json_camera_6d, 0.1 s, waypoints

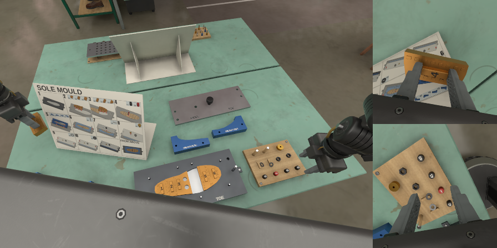R 418 136 585, 0 52 85, -6 85 -52, 48. L -560 -11 611, -1 52 86, -67 -64 38, 39. Base. Head 9 59. Camera 1517, 0 -52 -85
{"right": {"position": [0.418, 0.136, 0.585], "rotation": [0.998, 0.046, -0.032, -0.056, 0.850, -0.524], "gripper": 0.048}, "left": {"position": [-0.560, -0.011, 0.611], "rotation": [-0.741, 0.572, -0.352, -0.672, -0.637, 0.378], "gripper": 0.039}, "base": [0.000, 0.000, 0.000], "head": [0.155, 1.021]}

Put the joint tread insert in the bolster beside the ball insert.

{"right": {"position": [0.418, 0.136, 0.585], "rotation": [0.998, 0.047, -0.032, -0.057, 0.848, -0.526], "gripper": 0.048}, "left": {"position": [-0.483, 0.008, 0.600], "rotation": [-0.966, 0.221, -0.133, -0.257, -0.823, 0.506], "gripper": 0.029}, "base": [0.000, 0.000, 0.000], "head": [0.142, 1.021]}
